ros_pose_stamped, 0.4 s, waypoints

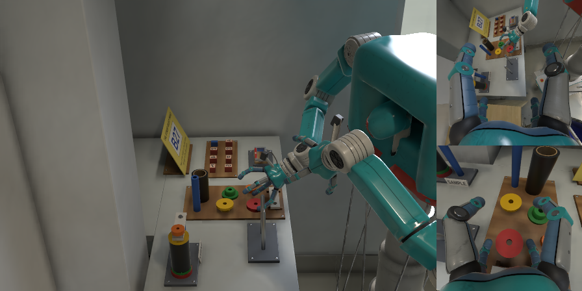R 372 -308 60, 83 -15 -54, -51 -61 -61, 101, tips 0 -58 123, 57 0 123, 0 57 123, -57 0 123. L 359 53 376, -5 -78 -63, -95 -16 27, 126, tips 0 73 123, 73 0 123, 0 -73 123, -73 0 123. Base. Camera 903 1018 1091, -26 -82 -51, -94 33 -4
right_pose: {position: {x: 0.3719, y: -0.3075, z: 0.0597}, orientation: {x: -0.772, y: 0.415, z: -0.458, w: 0.147}}
right_gripper: {position: 0.1011}
right_thumb: {thumb_x: 0.0000, thumb_y: -0.0576, thumb_z: 0.1228}
right_index: {index_x: 0.0569, index_y: 0.0000, index_z: 0.1232}
right_middle: {middle_x: 0.0000, middle_y: 0.0569, middle_z: 0.1232}
right_ring: {ring_x: -0.0569, ring_y: 0.0000, ring_z: 0.1232}
left_pose: {position: {x: 0.3589, y: 0.0528, z: 0.3763}, orientation: {x: 0.724, y: -0.538, z: 0.233, w: 0.362}}
left_gripper: {position: 0.1261}
left_thumb: {thumb_x: 0.0000, thumb_y: 0.0727, thumb_z: 0.1231}
left_index: {index_x: 0.0728, index_y: 0.0000, index_z: 0.1231}
left_middle: {middle_x: 0.0000, middle_y: -0.0728, middle_z: 0.1231}
left_ring: {ring_x: -0.0728, ring_y: 0.0000, ring_z: 0.1231}
base: {forward: 0.0000, left: 0.0000, turn_left: 0.000}

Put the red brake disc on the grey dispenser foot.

right_pose: {position: {x: 0.3724, y: -0.3073, z: 0.0425}, orientation: {x: -0.772, y: 0.415, z: -0.458, w: 0.148}}
right_gripper: {position: 0.1015}
right_thumb: {thumb_x: 0.0000, thumb_y: -0.0576, thumb_z: 0.1227}
right_index: {index_x: 0.0573, index_y: 0.0000, index_z: 0.1232}
right_middle: {middle_x: 0.0000, middle_y: 0.0573, middle_z: 0.1232}
right_ring: {ring_x: -0.0573, ring_y: 0.0000, ring_z: 0.1232}
left_pose: {position: {x: 0.3589, y: 0.0528, z: 0.3763}, orientation: {x: 0.724, y: -0.539, z: 0.233, w: 0.362}}
base: {forward: -0.0001, left: 0.0000, turn_left: 0.000}
